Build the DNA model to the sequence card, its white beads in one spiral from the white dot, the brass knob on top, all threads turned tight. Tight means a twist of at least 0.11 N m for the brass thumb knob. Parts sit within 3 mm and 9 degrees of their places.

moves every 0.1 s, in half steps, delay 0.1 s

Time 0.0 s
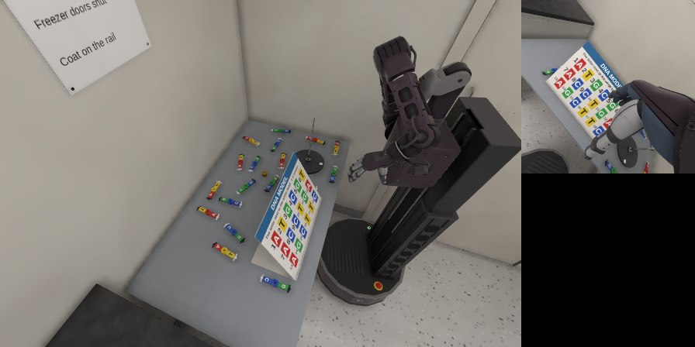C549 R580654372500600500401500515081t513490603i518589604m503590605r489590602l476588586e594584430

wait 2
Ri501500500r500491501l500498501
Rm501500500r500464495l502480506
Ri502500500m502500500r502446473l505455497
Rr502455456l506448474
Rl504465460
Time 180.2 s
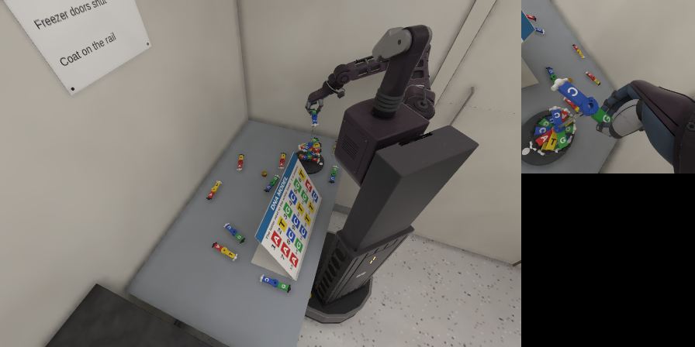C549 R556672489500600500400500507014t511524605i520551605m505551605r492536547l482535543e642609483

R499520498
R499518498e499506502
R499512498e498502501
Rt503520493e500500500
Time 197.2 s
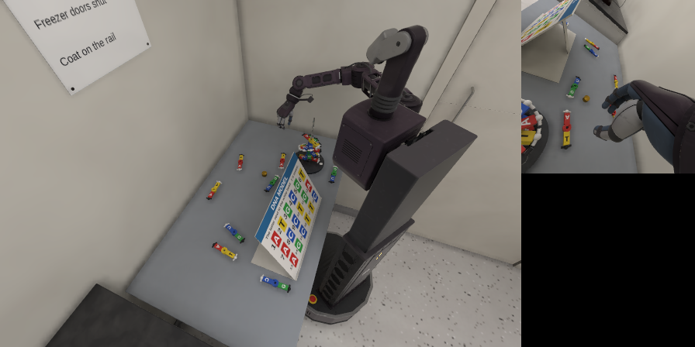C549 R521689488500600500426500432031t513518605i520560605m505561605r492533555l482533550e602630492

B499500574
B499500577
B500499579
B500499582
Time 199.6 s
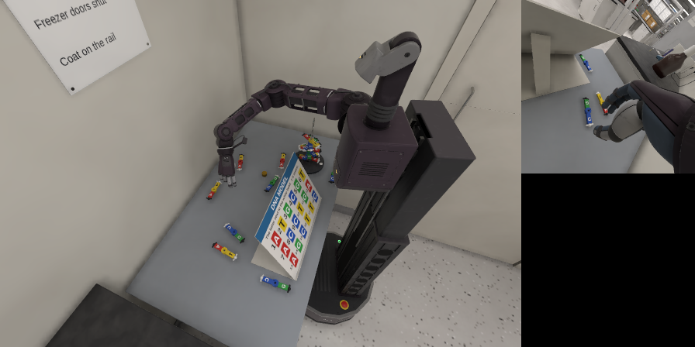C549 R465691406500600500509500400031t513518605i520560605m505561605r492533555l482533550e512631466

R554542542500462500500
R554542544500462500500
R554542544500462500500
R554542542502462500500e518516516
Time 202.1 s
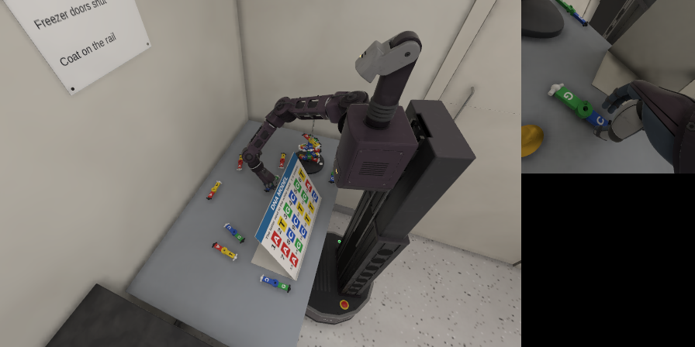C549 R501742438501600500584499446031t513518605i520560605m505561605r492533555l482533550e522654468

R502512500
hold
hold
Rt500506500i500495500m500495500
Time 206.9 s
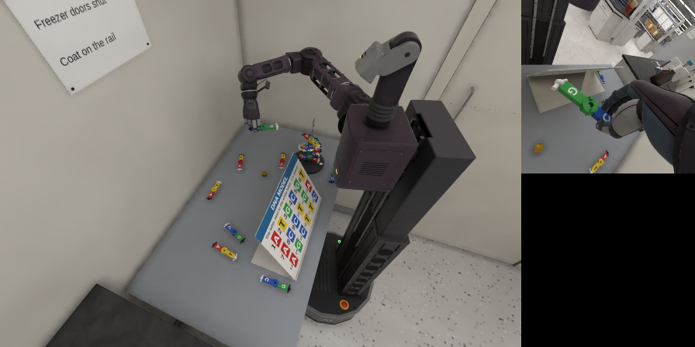C549 R490658448500600500511500401014t513526604i520553605m506553605r492534548l482534543e546613493

B493500458
B491500446
B490500437
B489500431
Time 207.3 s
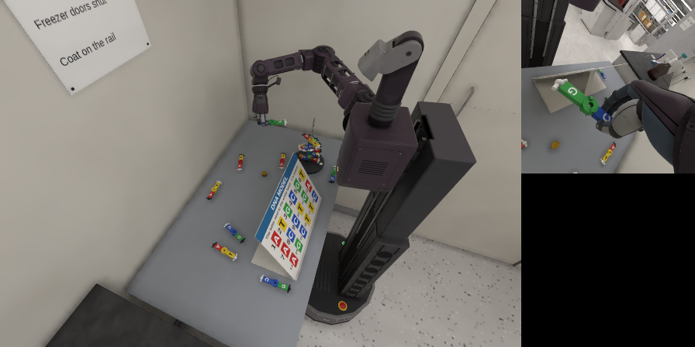C549 R501658459500600500500500400014t513526604i520553605m506553605r492534548l482534543e562613496

B488500427
B488500427
B489500431
B490500438
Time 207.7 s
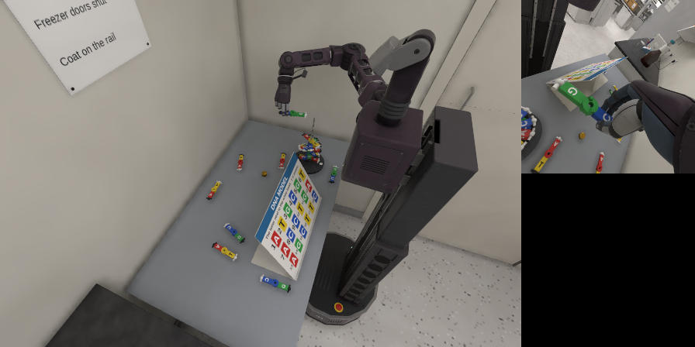C549 R528658476500600500476500403014t513526604i520553605m506553605r492534548l482534543e600613497

B492500447
B494500459
B496499474
B498499488
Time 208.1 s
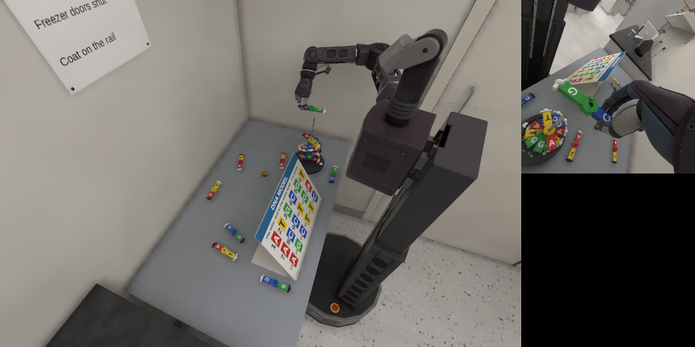C549 R545658482500600500463500407014t513526604i520553605m506553605r492534548l482534543e615613495

hold
hold
hold
hold
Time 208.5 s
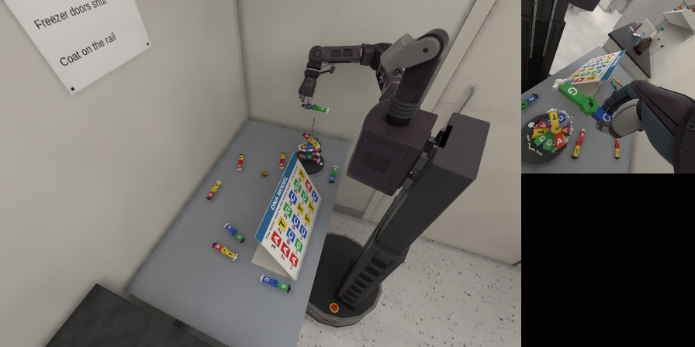C549 R547658484500600500461500408014t513526604i520553605m506553605r492534548l482534543e618613494

hold
R503518497
R504536499
R506546497
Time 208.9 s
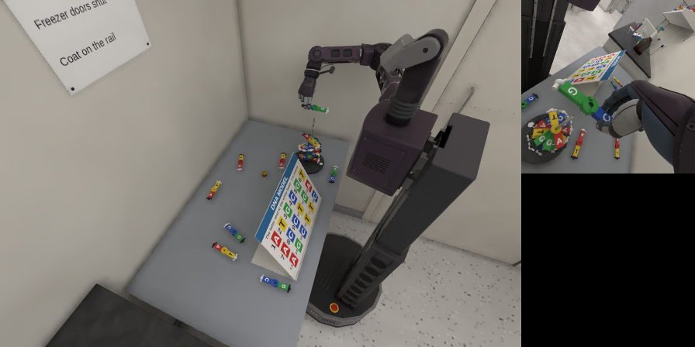C549 R548659483500600500461500408014t513526604i520553605m506553605r492534548l482534543e618614494

R506542497
R503528497
hold
hold
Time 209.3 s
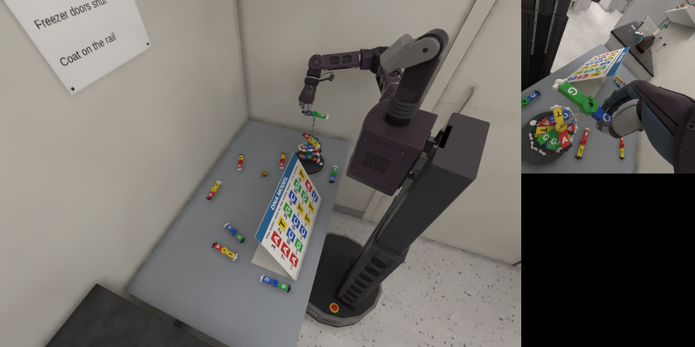C549 R549667484500600500461500408014t513526604i520553605m506553605r492534548l482534543e619617495

R500498497
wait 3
R500498497
hold
hold
R500502500
R500506500500498500500
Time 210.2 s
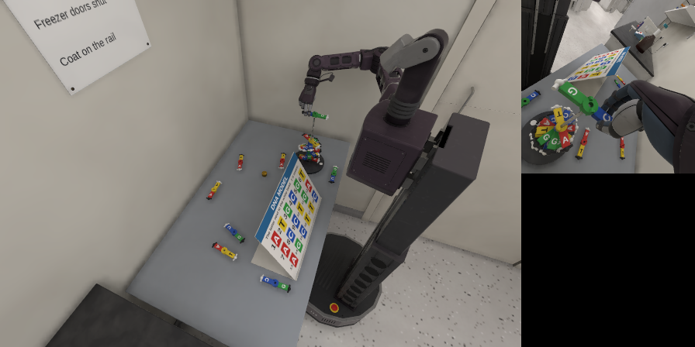C549 R549667484500600500461500408014t513526604i520553605m506553605r492534548l482534543e619617495

R499508499
R499510499500498500500
R499512499
R500514497
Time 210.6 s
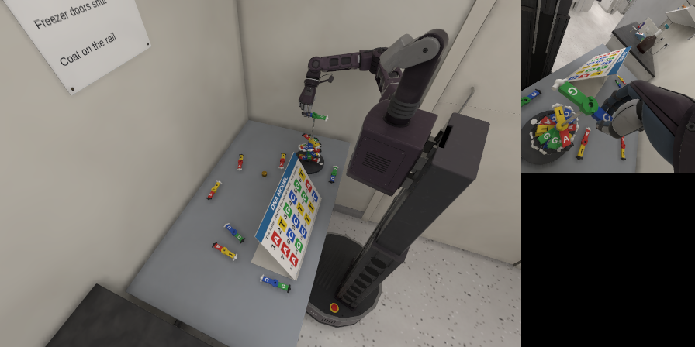C549 R549669484500600500462500407014t513526604i520553605m506553605r492534548l482534543e619617495

R500516497t501518494i500491497m499490496r500501499l500501499
R500518497
R500520497
R500520497
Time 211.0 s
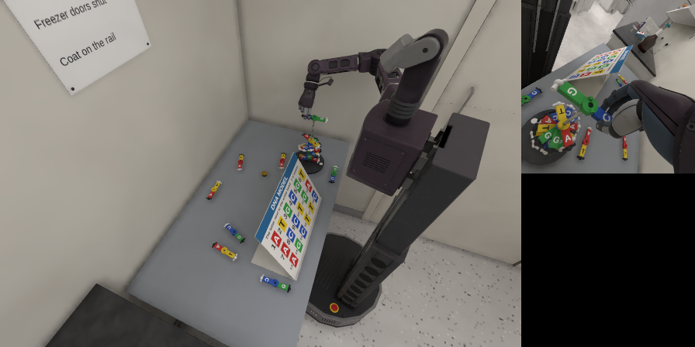C549 R549673484500600500462500407014t513526604i521553605m505553605r492535547l482535543e618619495

Rt501519493i498492497m499491496r499501500
hold
hold
hold
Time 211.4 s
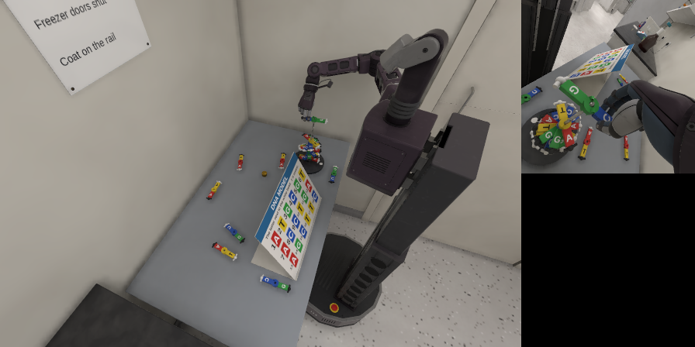C549 R549675484500600500462500407014t513526604i520553605m505553605r491536547l482535543e618620495

R500500497
R500500494
hold
R503500497
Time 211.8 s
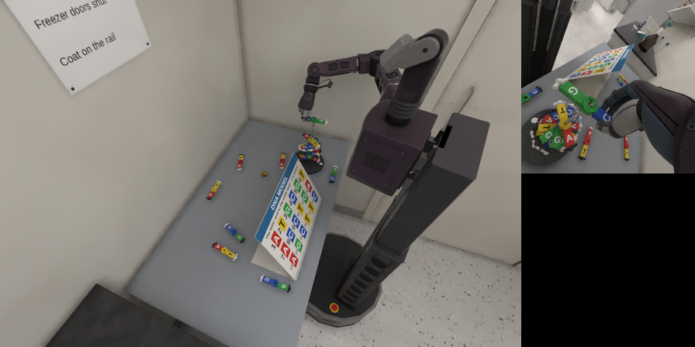C549 R549675484500600500462500407014t513526604i520553605m505553605r491536547l482535543e618620495

hold
R503500500
hold
R500500500
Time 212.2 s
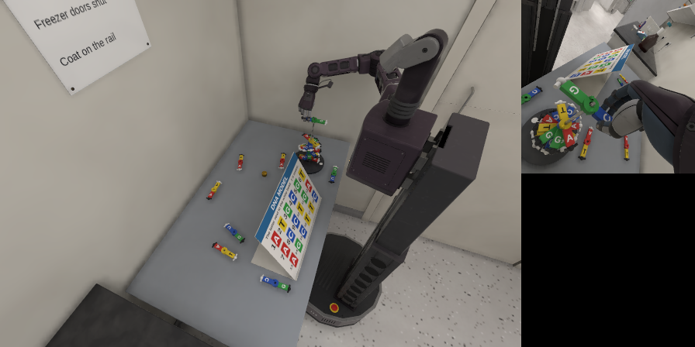C549 R549675484500600500462500407014t513527604i520553605m504553605r491536547l482535543e618620495

hold
R497500500
R497500497
hold
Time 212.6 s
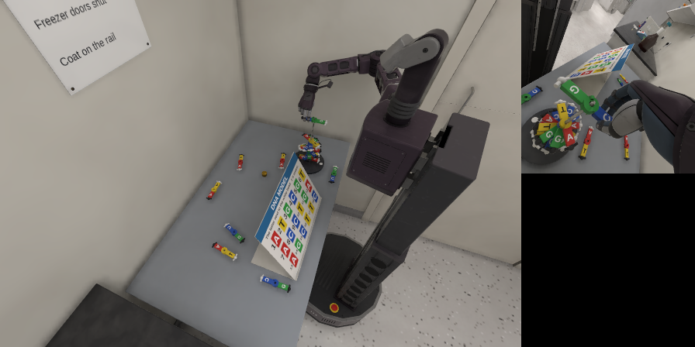C549 R549675484500600500462500407014t514527604i520553605m504553605r491536547l482535543e618620495

hold
R502500496
R502502496
hold
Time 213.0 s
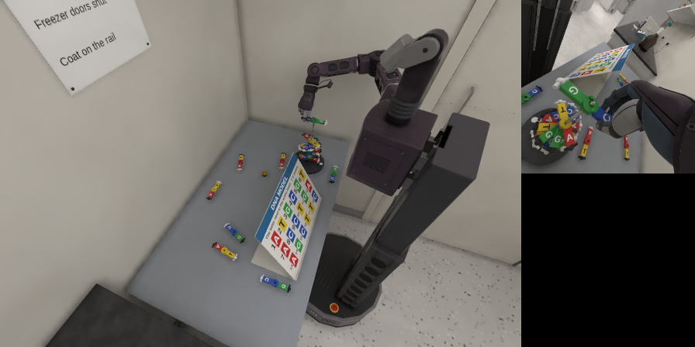C549 R549675484500600500462500407014t513527604i520553605m505553605r491536547l482535543e618620495

R500502497
hold
hold
hold
R500514497500498500500e497500500
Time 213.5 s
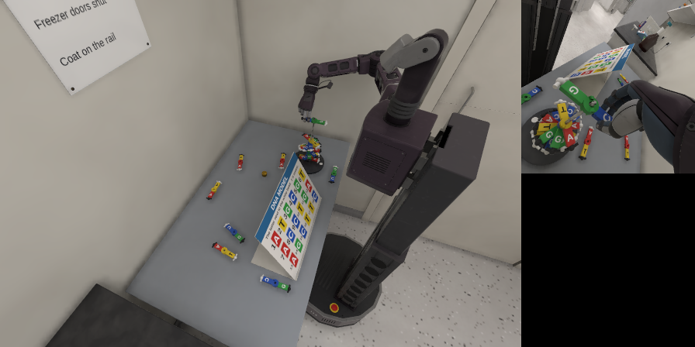C549 R549676484500600500462500407014t513527604i520553605m505553605r491536547l482535543e618620495

R500532497500496500500e493506501
R499556499e489516502
R499576499e487524501
R499584499
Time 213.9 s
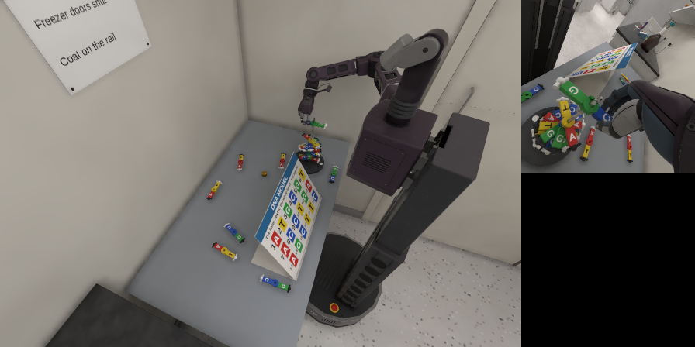C549 R549682484500600500464500407014t513527604i520553605m505553605r491536547l482535543e617621495

R500582497
R500566497
R500548497
R500530497
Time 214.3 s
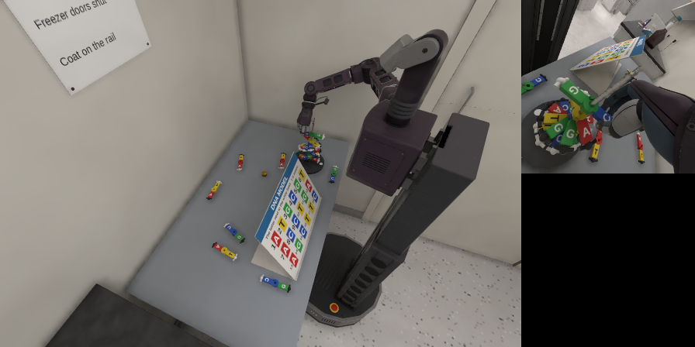C549 R549698484500600500464500407014t513527604i520553605m505553605r491536547l482535543e613628495

R500518497
R500508497
hold
hold
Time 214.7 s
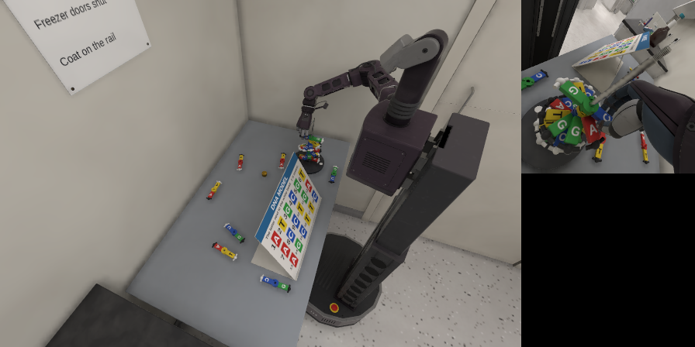C549 R549703484500600500464500407014t513527604i520553605m505553605r491536547l482535543e612630495

hold
Rt500509498i499495499m500495498
Rt501500500i500499500m500499500
Rt500498500i500502500m500502500
Rt500496500i500505500m500505500
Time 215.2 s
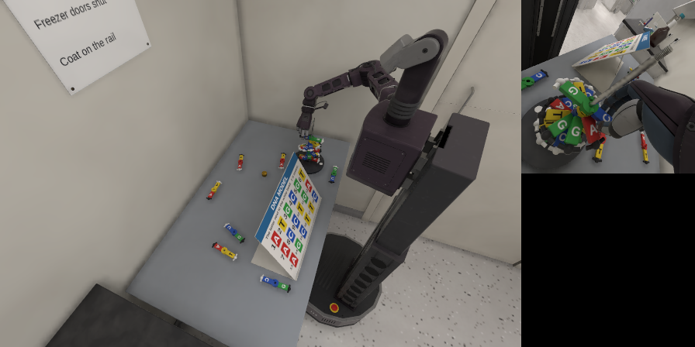C549 R549703484500600500464500407016t514525605i520554605m505553605r491536547l482535543e612630495

Rt499493500i500508500m500508500r500500501l500500501
Rr500499504l500499502
Rt499496500i500503500r500499503l500498505
Rm501501500r500499505l500499504
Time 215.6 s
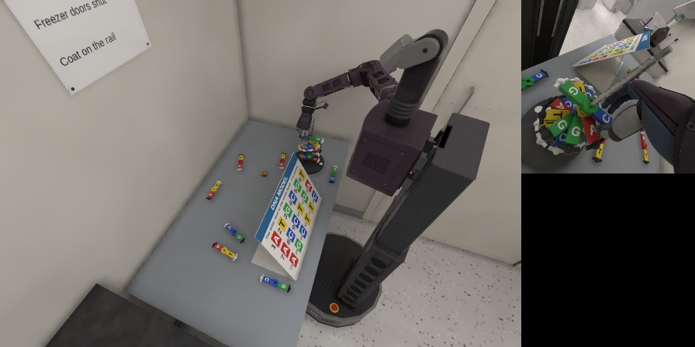C549 R549703484500600500464500407030t513518605i520561605m505561605r491535549l482534544e612630495

Rr500499504
Rr500499504
R499486499l501500501
R499464499r500500502l501500501
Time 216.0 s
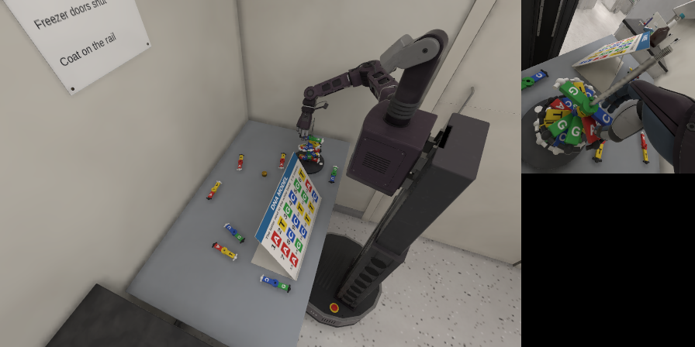C549 R549703484500600500464500407031t513518605i520561605m506561605r491534554l481533547e612630495

R483440505
R456426514l500500501e467470503
R429432515500508500500l500500501e445470503
R414448504500520500500l500500501
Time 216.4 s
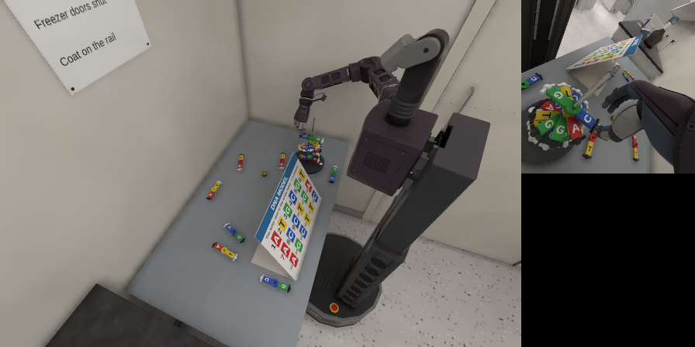C549 R543691486500600500464500407031t513518605i520561605m506561605r491534556l482533549e611626495

R417470488500530500500
R430486475500536500500
R440496466501540501500
R442502461501540501500
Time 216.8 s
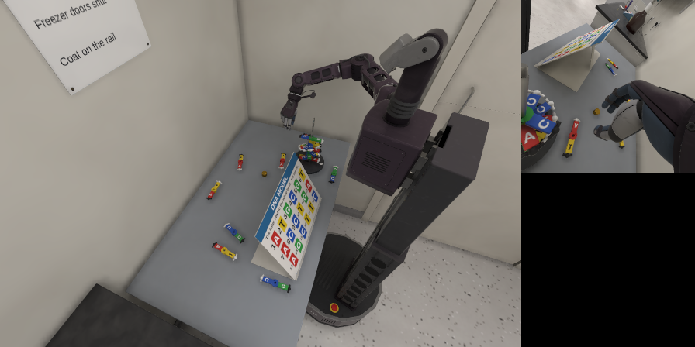C549 R528685484501600500445500416031t513518605i520561605m506561605r491534556l482533549e601623495

R439508459501540501500e468490498
R435512454500540500500e459484492
R431516453500540500500e445482488
R428518450501540501500
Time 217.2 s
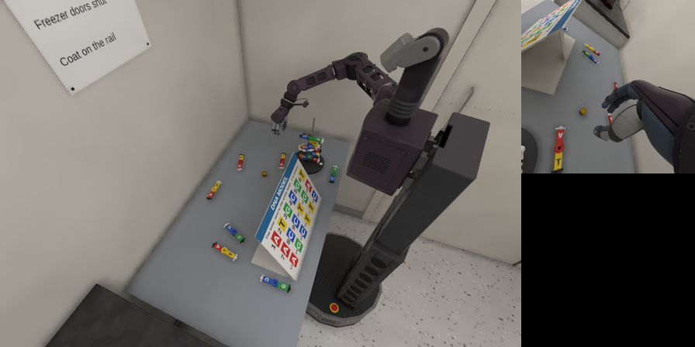C549 R515687476501600500424501435031t513518605i520561605m506561605r491534556l482533549e594621494

R426518451501540501500
R424520448501540501500
R432518454501536501500
R445514462500530503500e436478467
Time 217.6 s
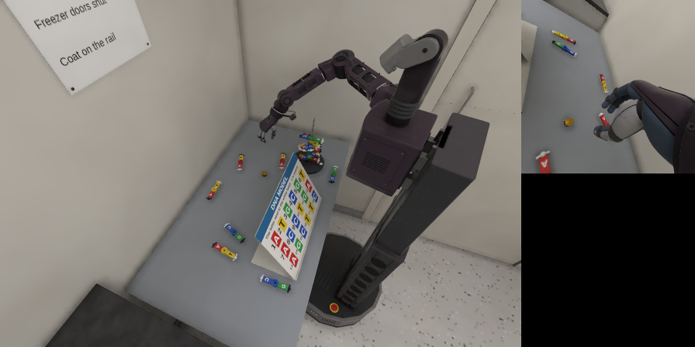C549 R500691467501600500409501458031t513518605i520561605m506561605r491534556l482533549e579616489

R464508473500520503500e461494479
hold
hold
R501500499
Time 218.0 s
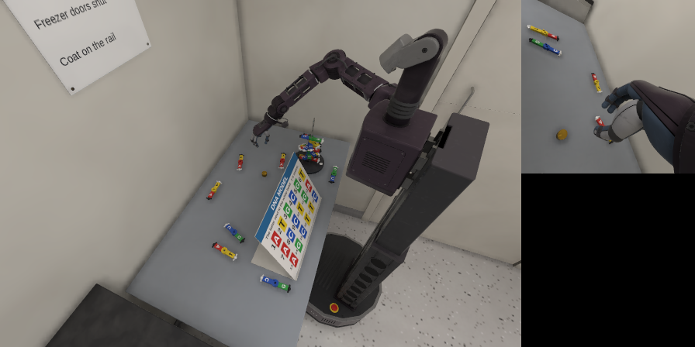C549 R494693463500600500405500469031t513518605i520561605m506561605r491534556l482533549e570614485

R500500497
hold
B507496500
B520490500
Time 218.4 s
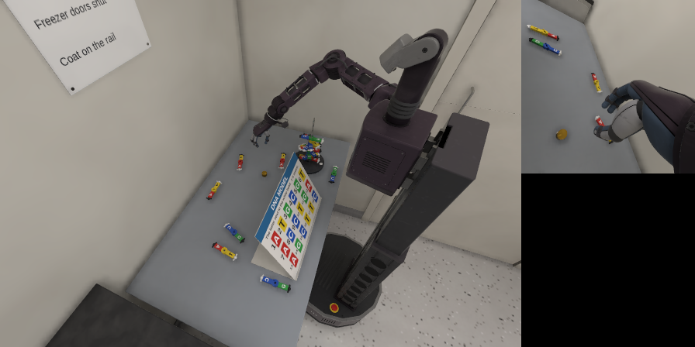C549 R494693463499600500405500469031t513518605i520561605m506561605r491534556l482533549e570614485

B533483499
B543478499
B549475500
B552474500
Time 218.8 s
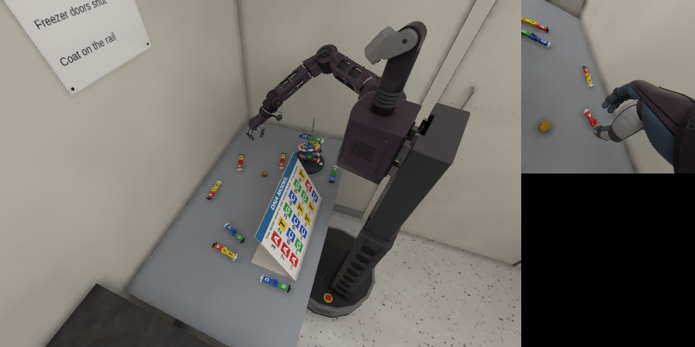C549 R485693481499600500405499469031t513518605i520561605m506561605r491534556l482533549e561614503

B549475499
B541479499
B532483500
B519490500
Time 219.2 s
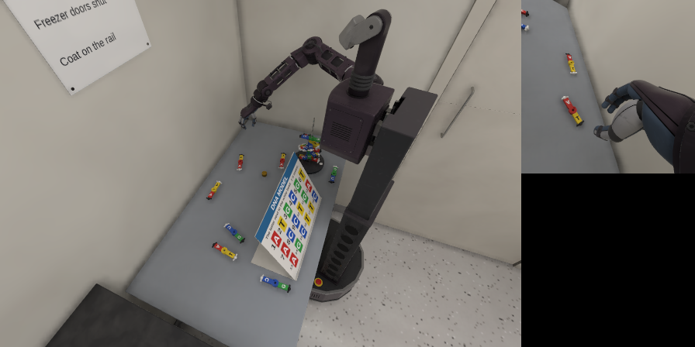C549 R477693499500600500405500469031t513518605i520561605m506561605r491534556l482533549e554614518

hold
hold
hold
hold
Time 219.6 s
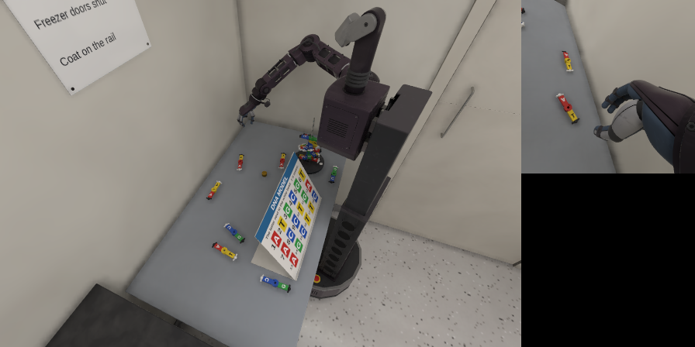C549 R476693501499600500405500469031t513518605i520561605m506561605r491534556l482533549e552613523

hold
hold
hold
hold
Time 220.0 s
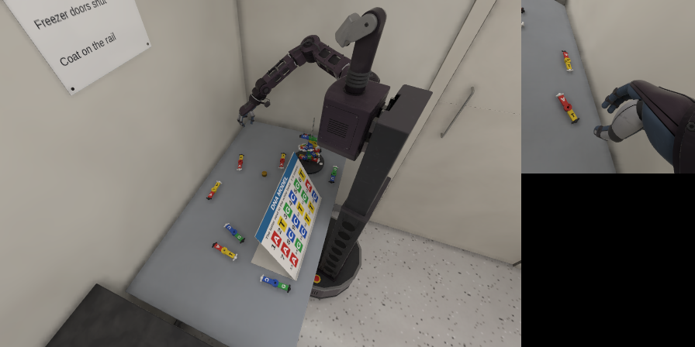C549 R476693502500600500405500469031t513518605i520561605m506561605r491534556l482533549e552614523

R490518490500508500500e485512493
R479542484500516500500e473530487
R468566475500526500500e468560484
R460580469500532500500
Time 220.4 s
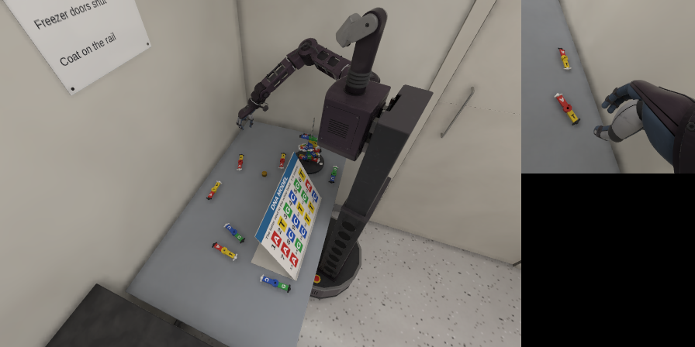C549 R473698500500600500403500476031t513518605i520561605m506561605r491534556l482533549e549617522

R458590468501534501500
R460592469501534501500
R464596474501530501500
R472596479501524501500
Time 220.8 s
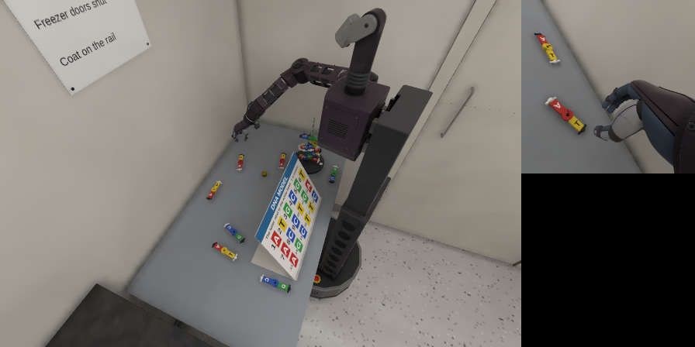C549 R465716494500600500400500498031t513518605i520561605m506561605r491534556l482533549e542634516

R483586485501514501500
R493566493
R500538497
hold
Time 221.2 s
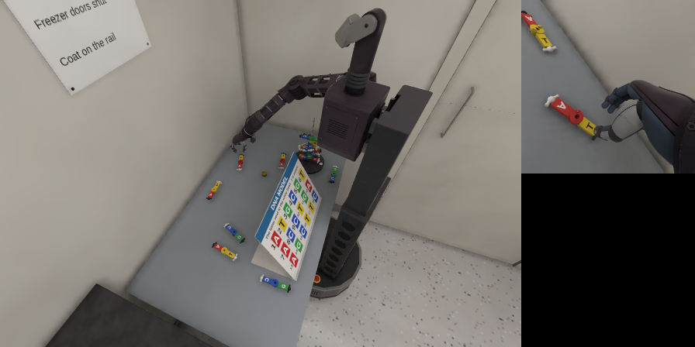C549 R462732492500600500400500506031t513518605i520561605m506561605r491534556l482533549e539650507

hold
hold
R500522500
R499546501
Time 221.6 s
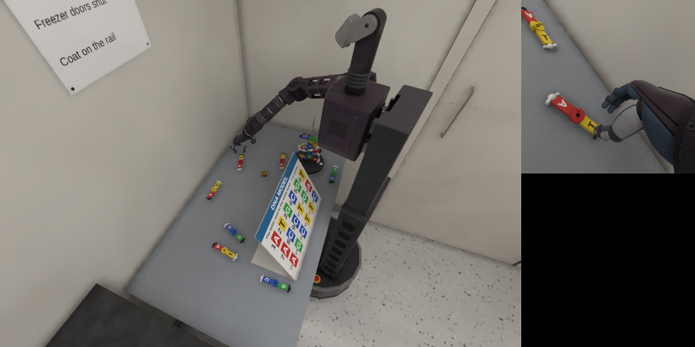C549 R462733492499600500400499506031t513518605i520561605m506561605r491534556l482533549e539651506

R500556500
R499546499
R500534497
R500522497
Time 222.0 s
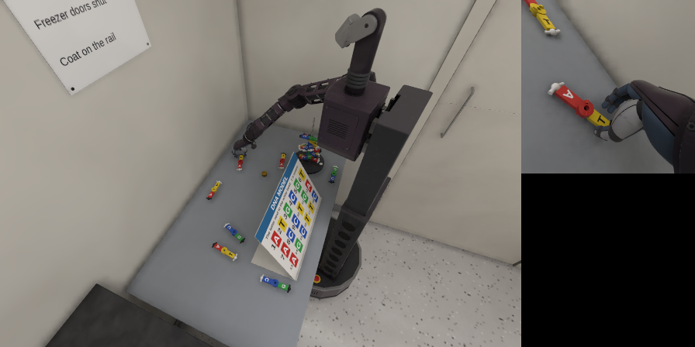C549 R462743492500600500400500506031t513518605i520561605m506561605r491534556l482533549e537658501

R501512499
hold
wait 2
Rt500506500i500495500m500495500
hold
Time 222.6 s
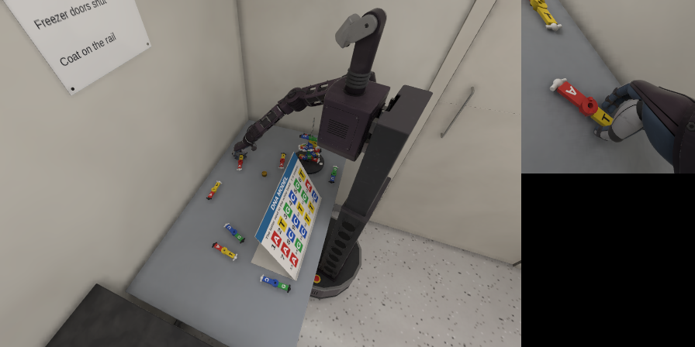C549 R462745492500600500400500506031t513518605i520561605m506561605r491534556l482533549e537660498

Rt500506500i500495500m500495500
Rt500505500i499495500m500494500
Rt500505500i500495500m500495500
Rt500505500i500495500m500494500
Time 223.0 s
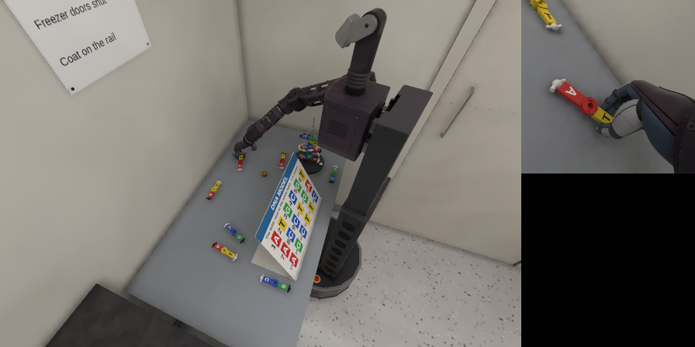C549 R462745492500600500400500506018t513524605i520554605m506554606r491534556l482533549e537660498

Rt500502499i500498499m500499499
Rt501509497i499496499m499496498r500500499
Rt501517494i498493497m499493496r500500497l501500498
Rt502522492i498491497m499490496
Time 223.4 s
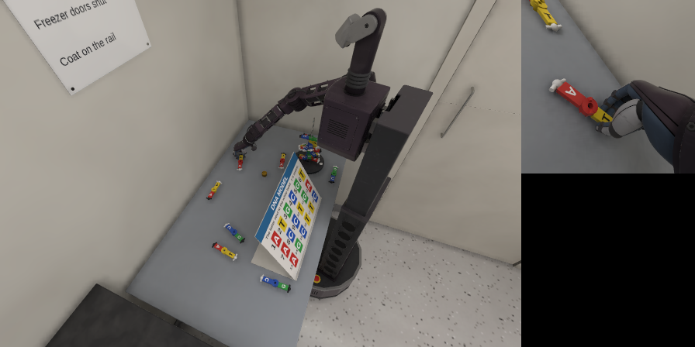C549 R462745492500600500400500506016t513524605i520553605m506553606r491534556l482533549e537660498

hold
Rt502520493r500500498l500500498
R501486499r500500498
R501462499r500500498l500500498
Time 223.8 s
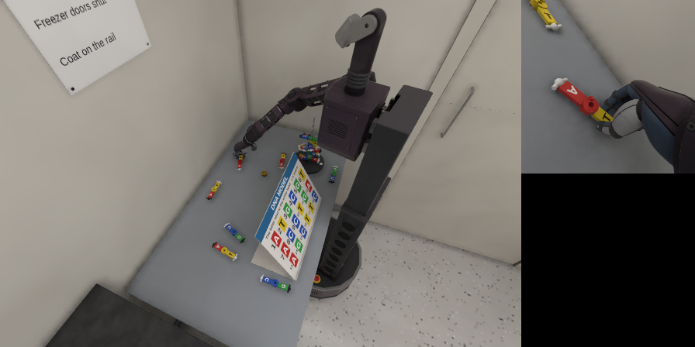C549 R462745492499600500400499506014t513526604i519553605m505553605r492534553l482533547e537660498

R501434499500496500500
R506408497500486500500r500500498l500501498
R513398496500476500500e507410557
R518400496500468500500e506400550
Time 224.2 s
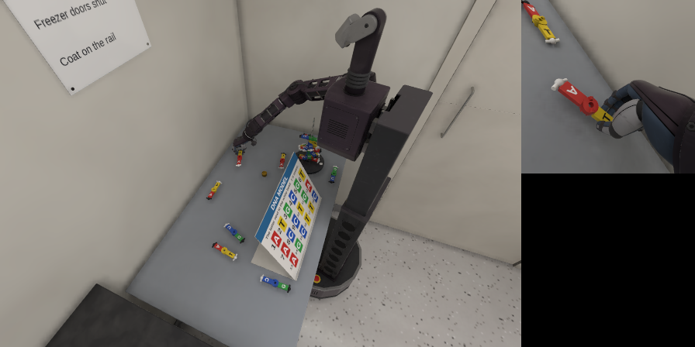C549 R462731492499600500400499500014t513526604i519553605m505553605r492534550l482534545e540648509

R520410495500464497500i499490497r500501498l500501498e505406537
R520418495500460497500e513424531
R520422495499460499500e523444530
R520426495499460499500e526460528
